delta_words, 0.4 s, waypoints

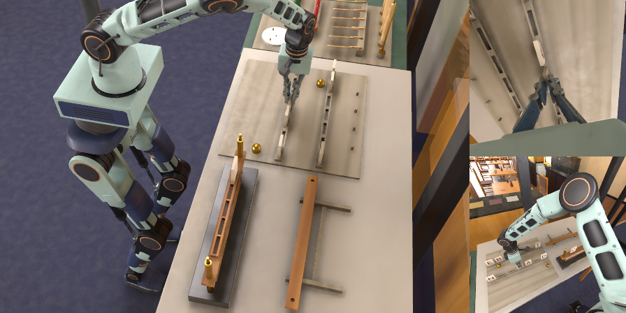R 174 1077 1119, 0 100 0, -98 0 22, 7. Base. Camera 1145, 0 77 63, 100 0 0

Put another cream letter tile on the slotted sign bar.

R left 2 up 84 near 9 tipright 1 close 7 B500500500
